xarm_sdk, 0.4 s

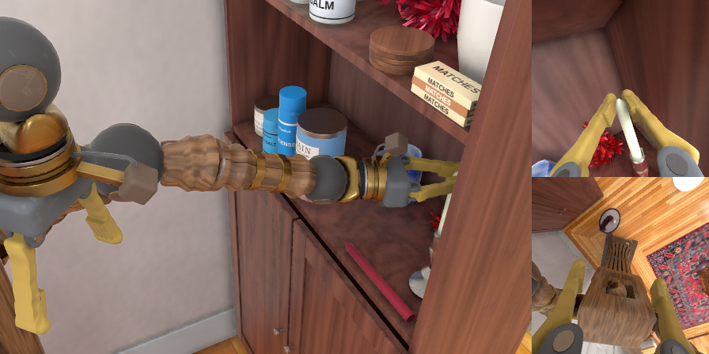R 361 61 1315, 0 0 -100, 0 -100 0, 100. L 703 506 1194, 93 38 0, 38 -93 -2, 8. Camera 651 -195 1697, -28 74 -62, 94 35 0
right.set_servo_cartesian([361.2, 60.8, 1314.7, 179.9, 0.0, -0.1])
right.set_gripper_position(850)
left.set_servo_cartesian([703.1, 506.0, 1193.6, -82.4, -89.0, -75.4])
left.set_gripper_position(67)

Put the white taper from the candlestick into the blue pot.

right.set_servo_cartesian([360.8, 61.2, 1314.7, 180.0, 0.0, 0.0])
left.set_servo_cartesian([702.5, 507.2, 1200.0, -252.3, -89.9, 94.5])
left.set_gripper_position(0)
